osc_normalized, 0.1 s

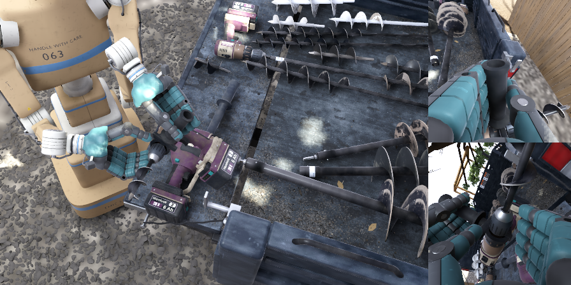R 603 88 321, 45 88 -14, 33 -31 -89, 65, tips 0 -47 180, 43 44 184, 14 44 184, -14 44 184, -43 44 184. L 624 198 413, 85 26 -46, 44 -82 36, 22, tips 0 21 194, 43 -27 197, 14 -27 197, -14 -27 197, -43 -27 197. Camera 1325 -66 1581, -44 25 -86, 45 89 2

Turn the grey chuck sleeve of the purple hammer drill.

[0.027, 0.015, -0.006, 0.000, 0.000, 0.000, 0.26, 0.000, 0.032, -0.006, 0.000, -0.014, 0.000, 0.000, -0.014, 0.000, 0.000, -0.014, 0.000, 0.000, -0.014, 0.000, 0.000, 0.000, 0.000, 0.000, 0.000, 0.000, 0.91, 0.000, 0.000, 0.000, 0.000, 0.000, 0.000, 0.000, 0.000, 0.000, 0.000, 0.000, 0.000, 0.000, 0.000, 0.000]
